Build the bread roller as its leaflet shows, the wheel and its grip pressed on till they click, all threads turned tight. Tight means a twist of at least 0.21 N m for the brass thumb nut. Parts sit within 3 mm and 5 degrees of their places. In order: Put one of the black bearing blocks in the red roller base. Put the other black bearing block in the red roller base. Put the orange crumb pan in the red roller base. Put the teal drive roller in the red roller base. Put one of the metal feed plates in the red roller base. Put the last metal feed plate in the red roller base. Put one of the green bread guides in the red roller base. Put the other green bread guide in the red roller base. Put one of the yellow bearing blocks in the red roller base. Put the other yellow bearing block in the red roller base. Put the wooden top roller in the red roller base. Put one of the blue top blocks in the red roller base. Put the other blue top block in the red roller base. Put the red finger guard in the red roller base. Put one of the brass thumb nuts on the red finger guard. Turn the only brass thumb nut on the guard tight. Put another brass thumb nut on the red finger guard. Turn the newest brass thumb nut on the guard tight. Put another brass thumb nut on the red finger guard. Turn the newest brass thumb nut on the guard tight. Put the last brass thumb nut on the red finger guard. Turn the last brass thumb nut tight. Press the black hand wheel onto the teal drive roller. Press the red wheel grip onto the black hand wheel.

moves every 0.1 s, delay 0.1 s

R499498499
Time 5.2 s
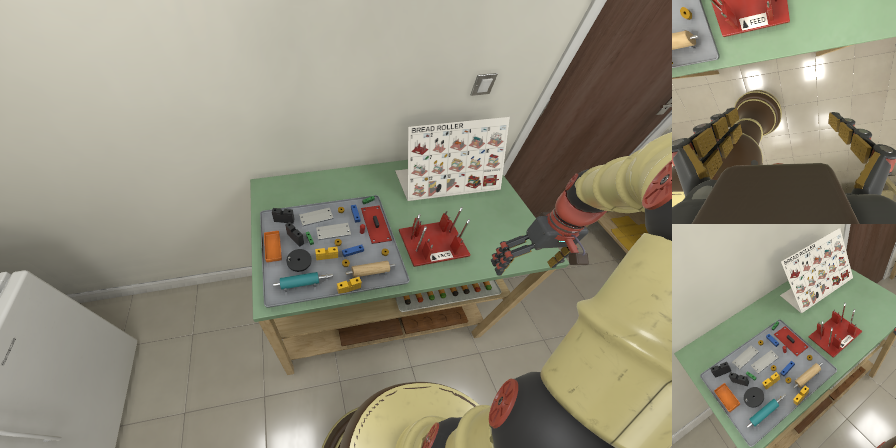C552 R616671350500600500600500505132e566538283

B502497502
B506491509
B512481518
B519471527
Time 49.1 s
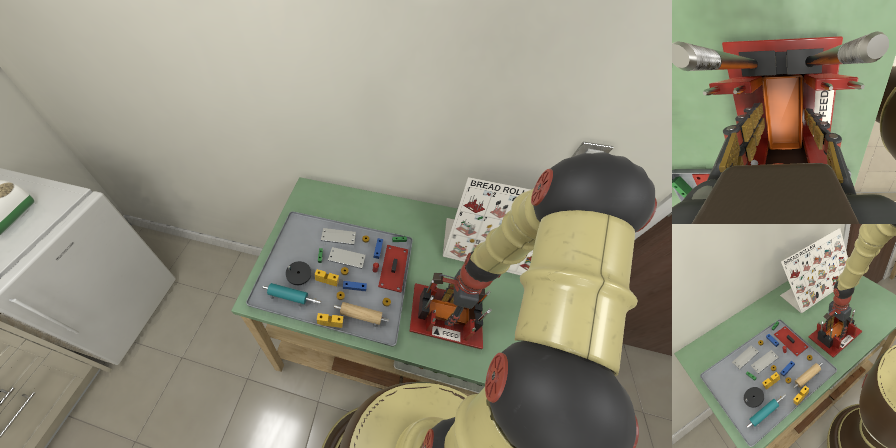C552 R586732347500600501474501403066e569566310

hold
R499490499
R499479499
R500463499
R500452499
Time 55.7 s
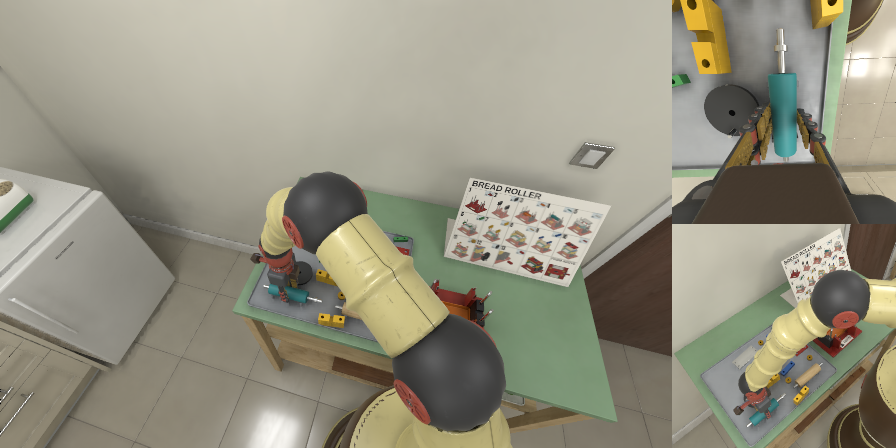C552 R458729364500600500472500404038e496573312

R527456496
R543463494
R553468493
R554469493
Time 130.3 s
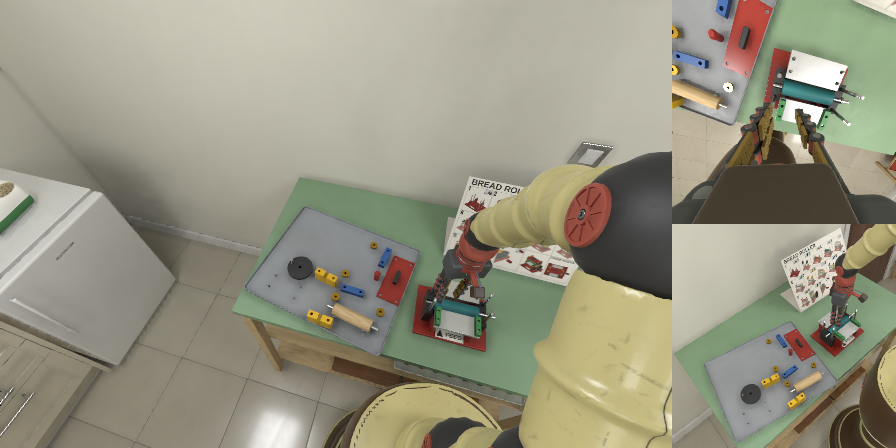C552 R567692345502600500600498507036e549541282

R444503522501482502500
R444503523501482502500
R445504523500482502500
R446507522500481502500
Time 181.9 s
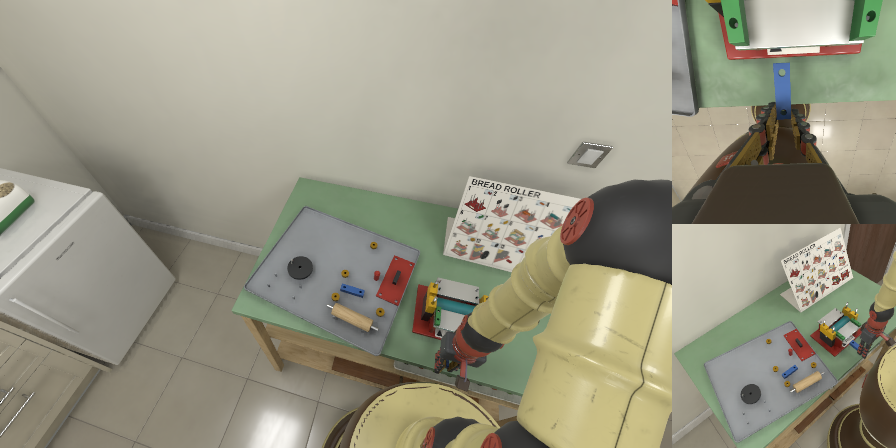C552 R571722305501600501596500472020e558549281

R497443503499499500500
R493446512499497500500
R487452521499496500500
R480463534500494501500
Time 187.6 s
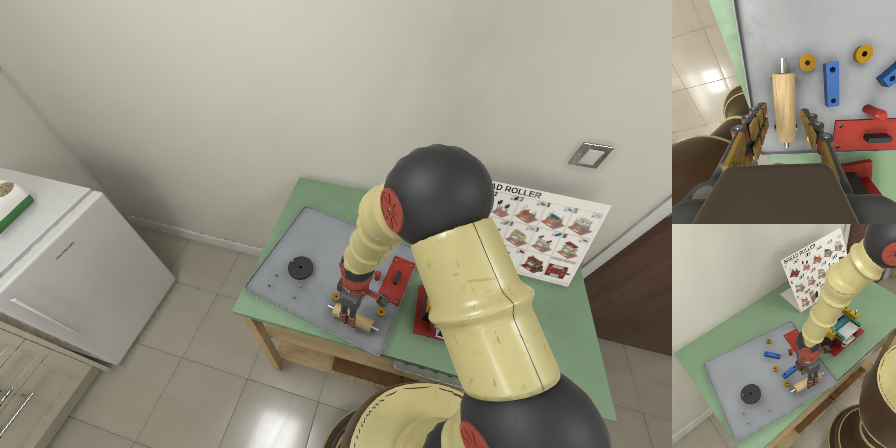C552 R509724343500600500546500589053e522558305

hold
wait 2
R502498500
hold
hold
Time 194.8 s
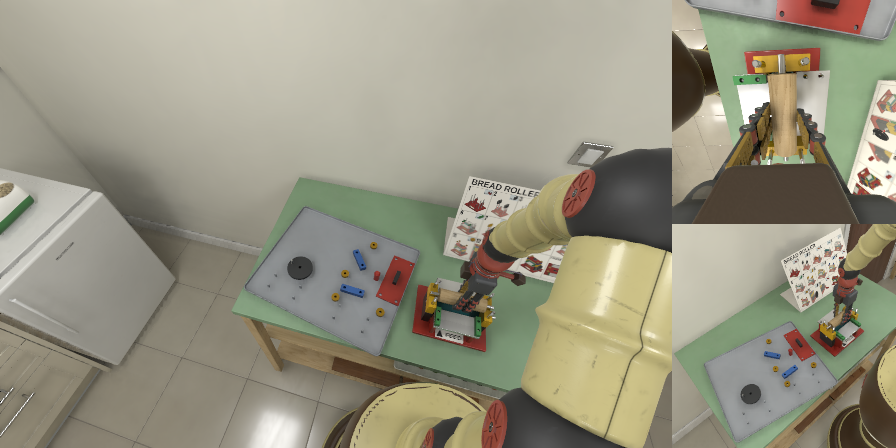C552 R588709345500600500528500596038e563551293

R499507499500500500511
R500507499
R500506499
hold
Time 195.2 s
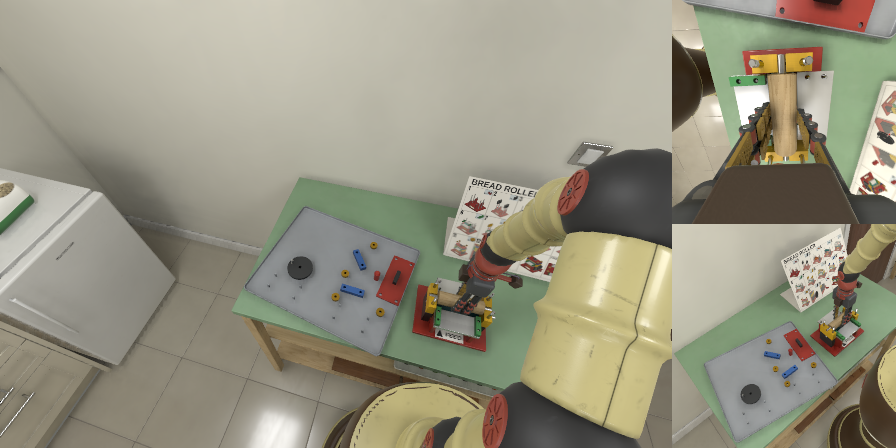C552 R588712345500600500528500596043e564553296

hold
R499499499
hold
hold
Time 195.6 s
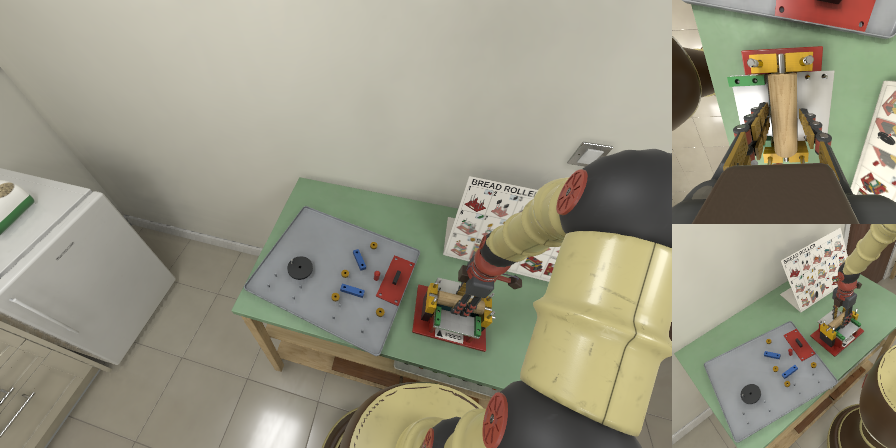C552 R588712345500600500528500596049e564553296

hold
hold
R500490498
R500479498
R500463499
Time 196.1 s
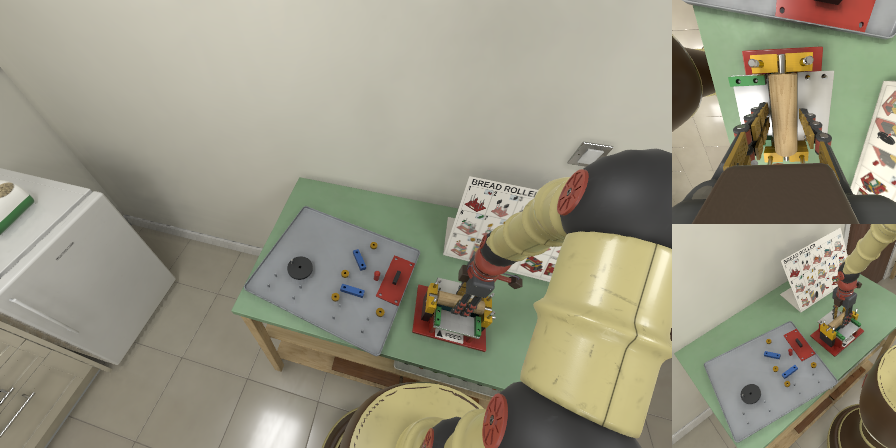C552 R588709345500600500528500596049e563551294

R497454500500501500540
R489454502500505500540
R479461505500510500540
R470476507499515500540
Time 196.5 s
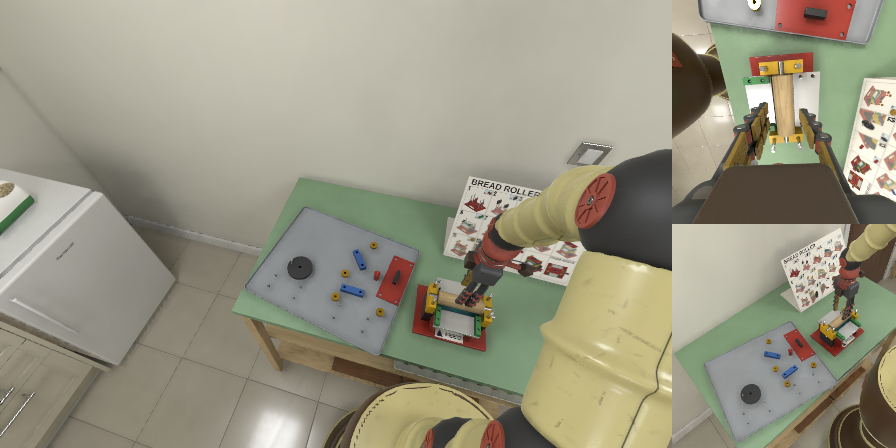C552 R584692346500600501534499594051e556543284

R465488509499518500540
R463497510499520501537
R463500510500520501500
R464503508500520501500
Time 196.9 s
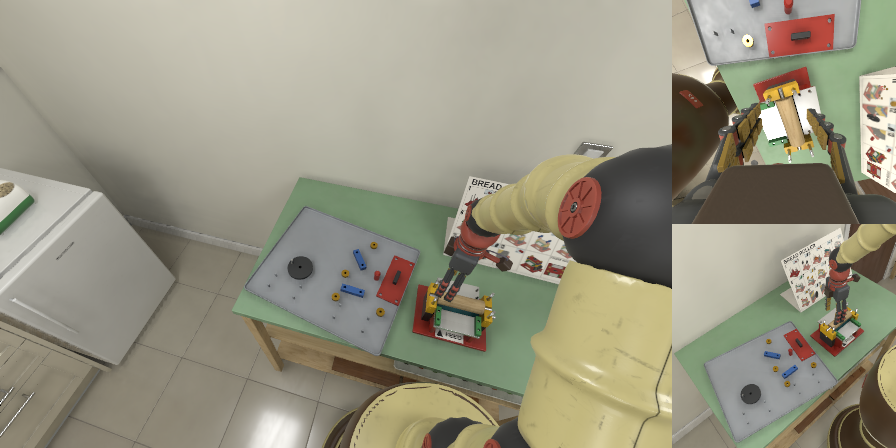C552 R570690350501600500558500582083e551542283

R464505508500519501500
R465508508500519501500
R466511509501520501500
R467515508501520500500
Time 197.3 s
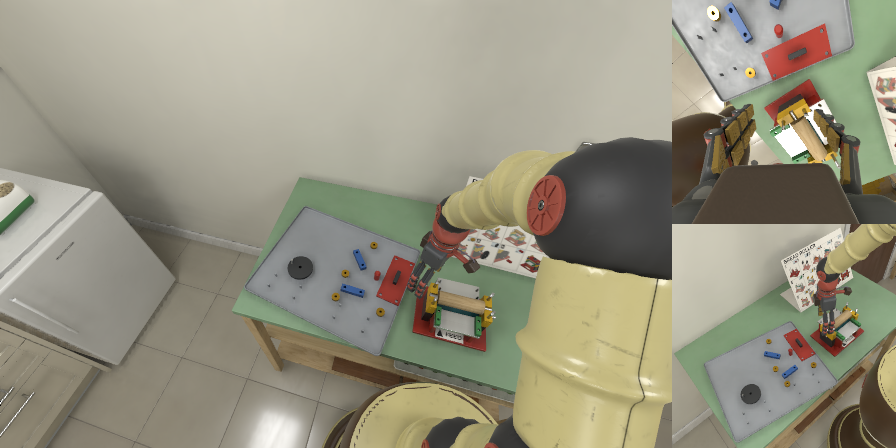C552 R557693354500600500578500563094e547544288

R468517507500520500500
R468519507500519501500
R469520508501519501500
R469520508501519501500
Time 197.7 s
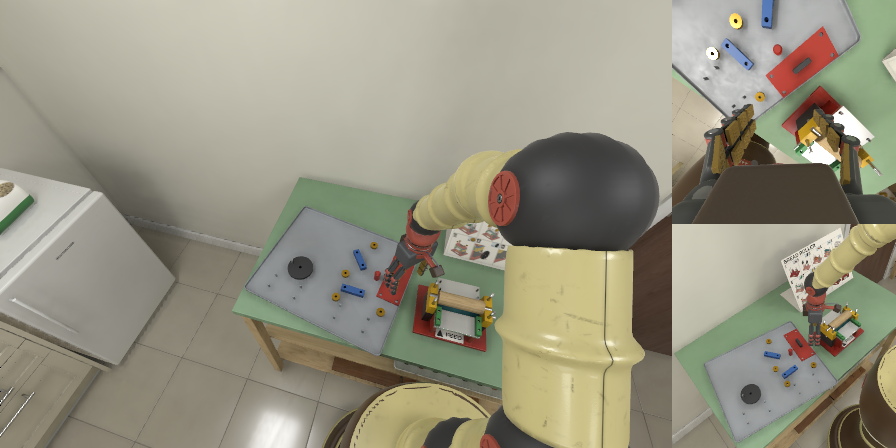C552 R544701358501600500592499540094e542548295

R469520507500520501500
R469520507500520501500
R470521507500520501500
R470521508501519501500
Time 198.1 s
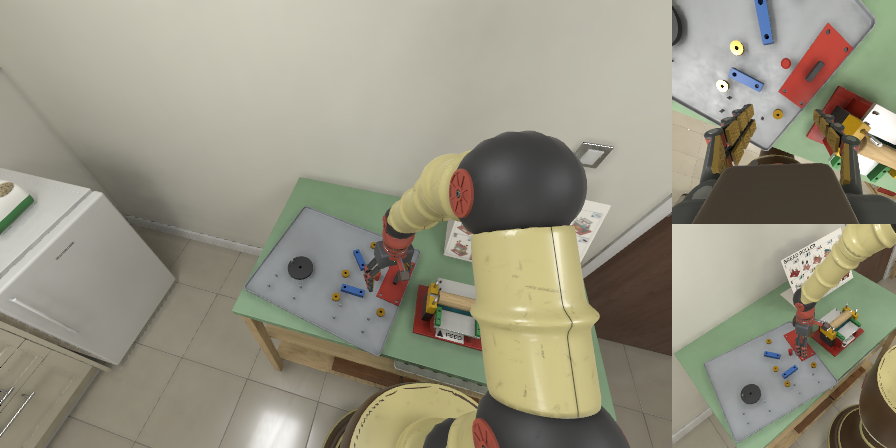C552 R531709361501600499599499513094e536553303

R469520508501519501500
R469520507501520501500
R469520507501520501500
R470522507500519500500
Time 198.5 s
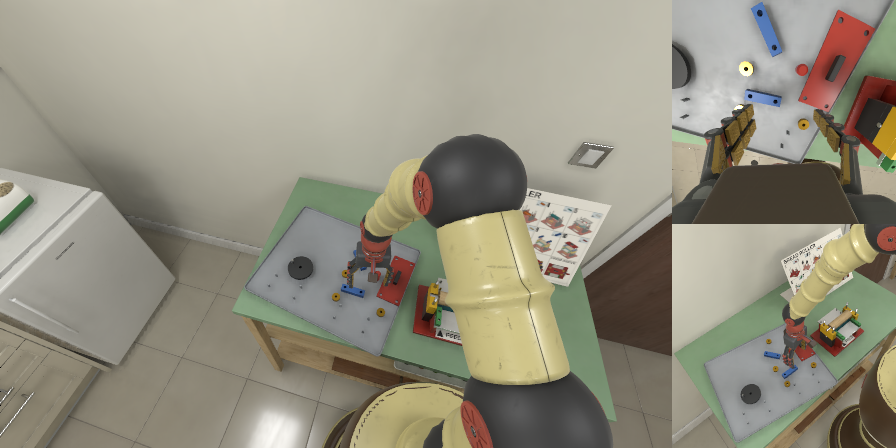C552 R519718365500600500599500486094e529560309

R472522507500518500500
R481524504500513501500
R491524502501507501500
R498520500
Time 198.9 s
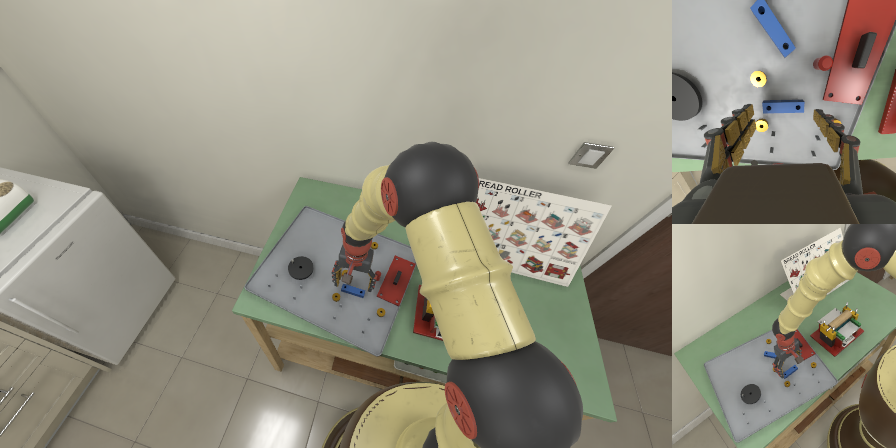C552 R511728367501600499595499468094e524567316

R500512499
R501504499
hold
hold
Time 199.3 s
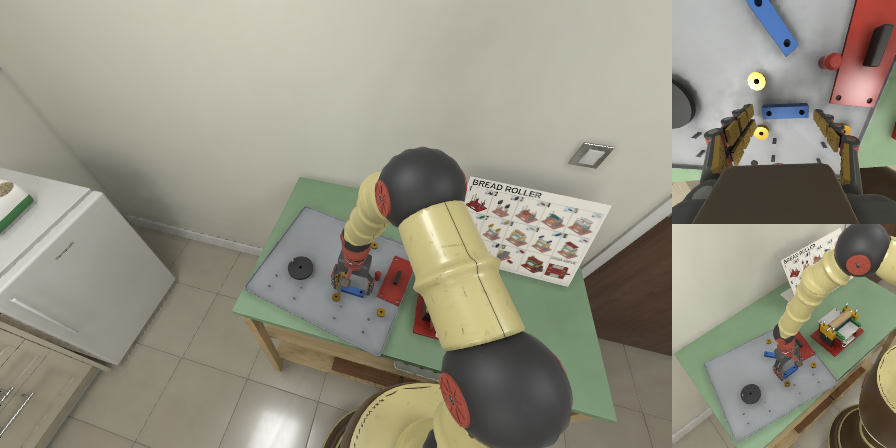C552 R511731367500600500595500467094e523570318

hold
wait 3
R502498500
hold
hold
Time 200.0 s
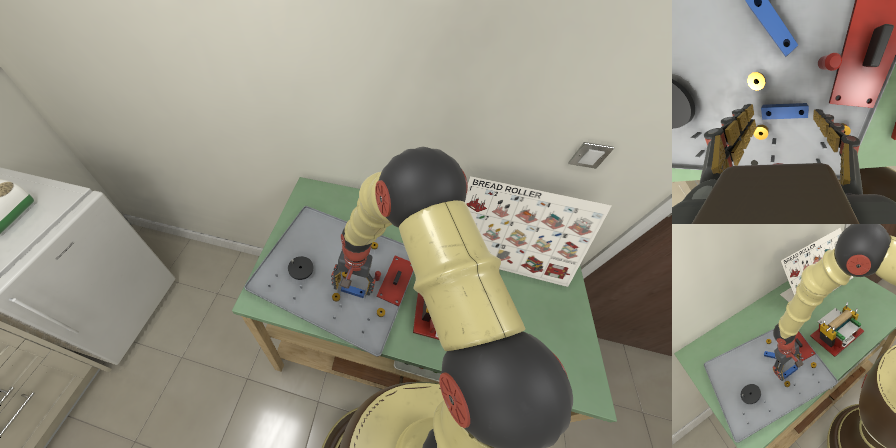C552 R511731367500600500595500467094e523570318

hold
R502505498
R503512498500501501460
R503515498500501501460
R501511500501500500460
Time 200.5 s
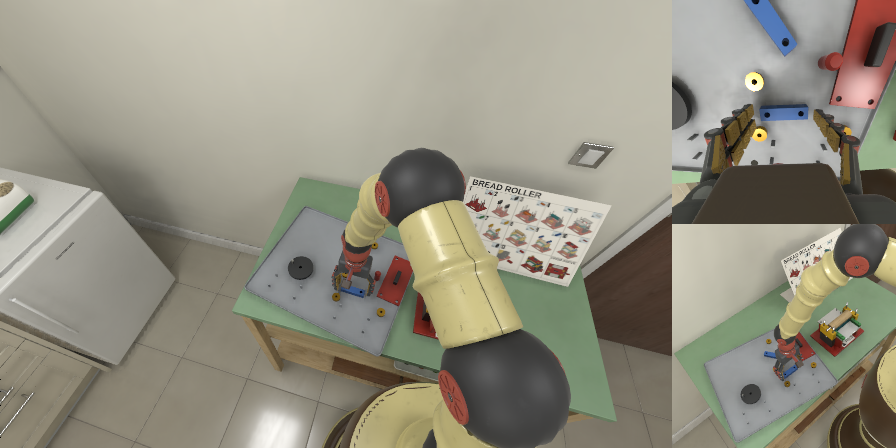C552 R511735367500600500594500467094e523573320

R501505499
hold
R501498499500500501460
R501498499500500501460
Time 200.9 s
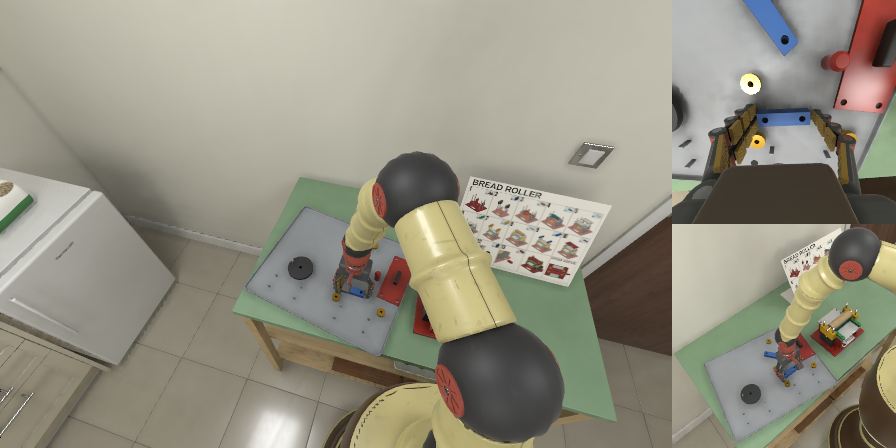C552 R511737367500600500594500467081e523574321

R501499499500500500490
R501499499500500500490
R501499499500500500490
hold
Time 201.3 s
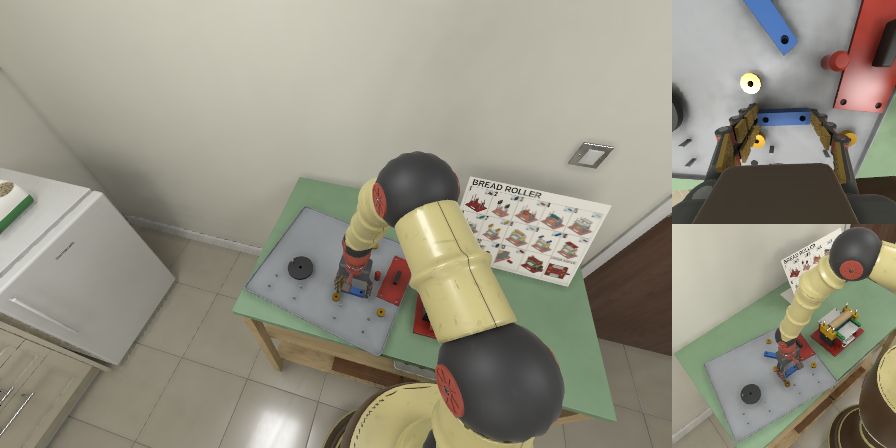C552 R511737367500600500594500467079e523574321

hold
R501490499
R501480499
R503467499500498500500
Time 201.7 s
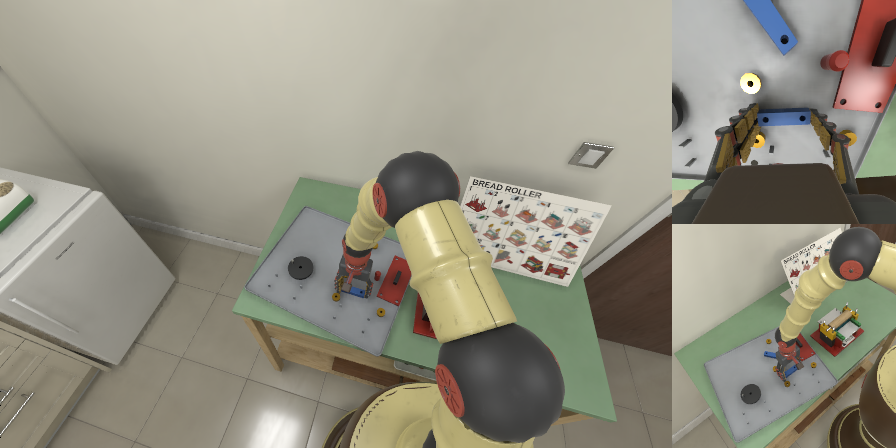C552 R511735367500600500594500467079e524571319

R508462497500495500500
R515465496500489500500
R522473493499484500500
R526480492499481500500
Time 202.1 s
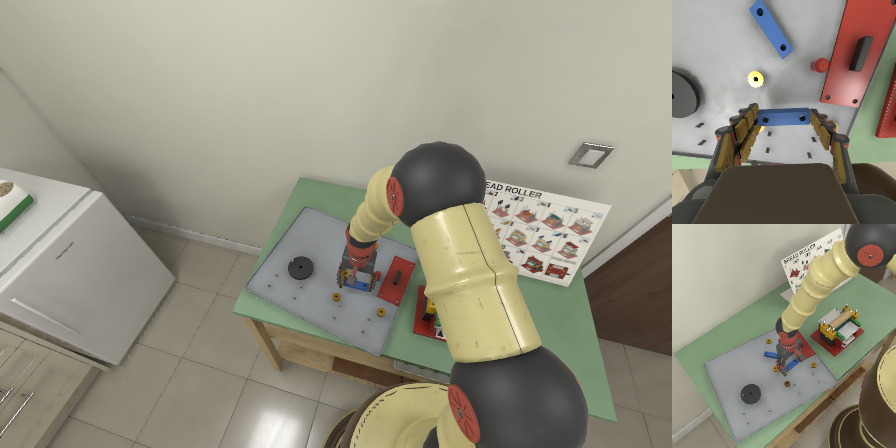C552 R515722366500600501597500477079e528562312

R527482493500480500500
R526483492500480500500
R526483492500480499500
R526483492500480499500
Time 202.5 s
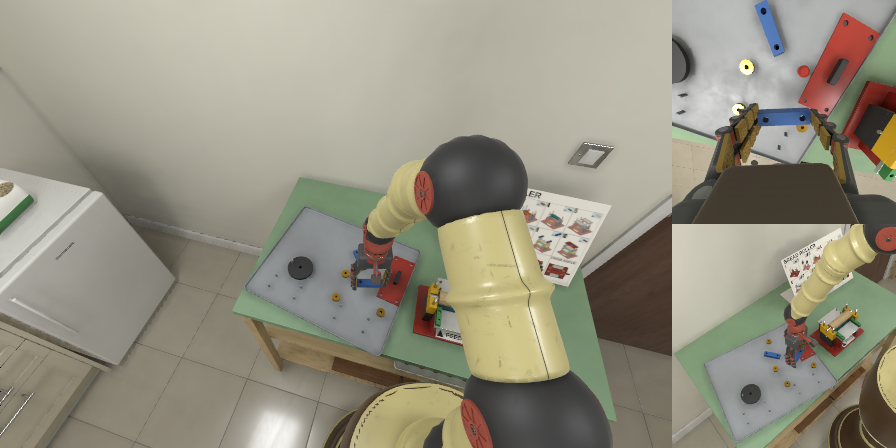C552 R525715363499600500600501505079e534557306

R526483492500480499500
R527483492499480500500
R527483492499480500500
R527483492500480500500
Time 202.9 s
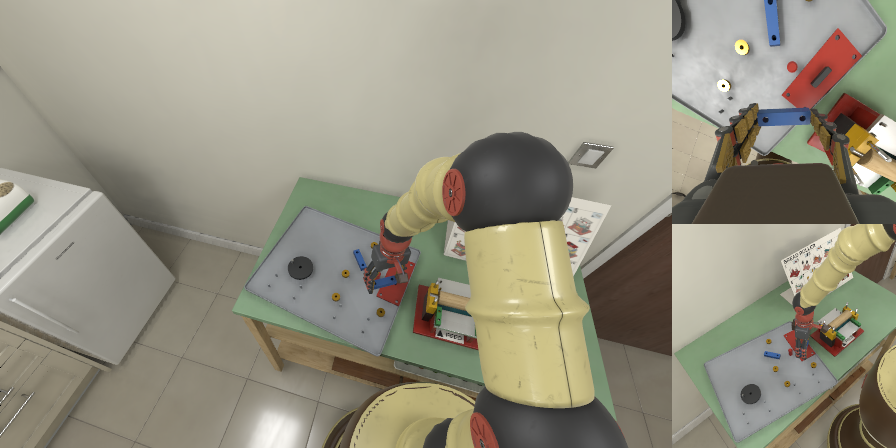C552 R535709360499600500594501533079e540552301

R526483492500480499500
R526483492500480499500
R526483492500480499500
R526483493500480500500
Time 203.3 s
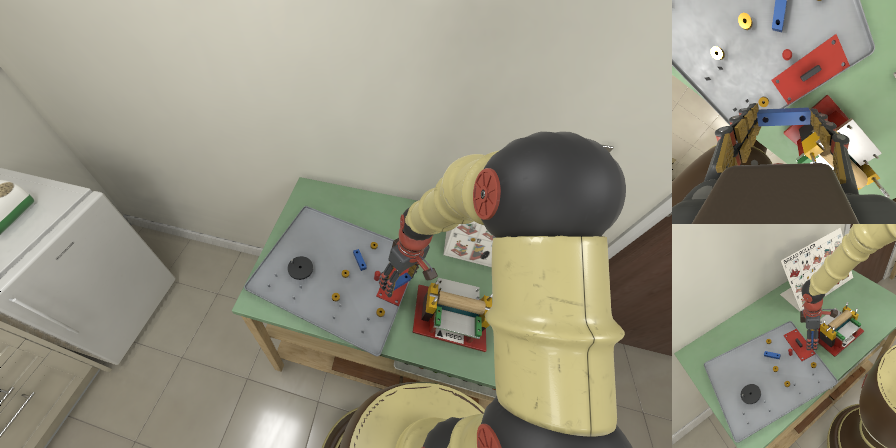C552 R545703357499600500581500558079e544548295

R526483492500480500500
R526483492500480500500
R527483492500480499500
R526483492500480499500
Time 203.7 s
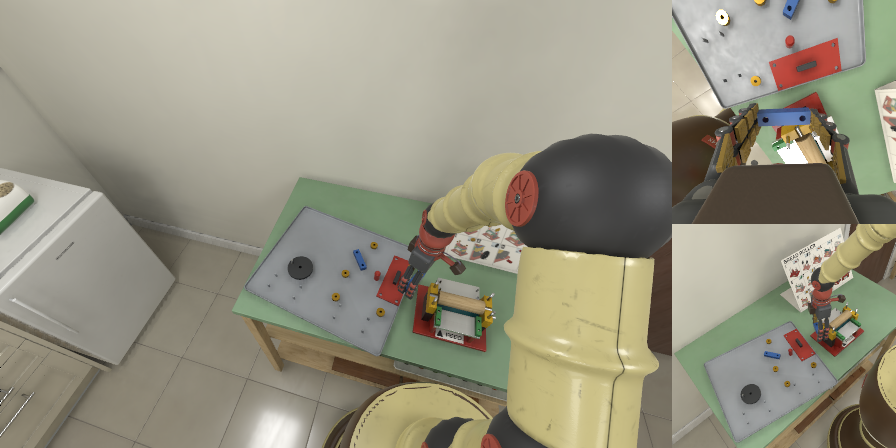C552 R556696355499600500562500579079e548545289

R526483492500480499500
R526483492500480499500
R525487492500481500500
R518498495500486500500
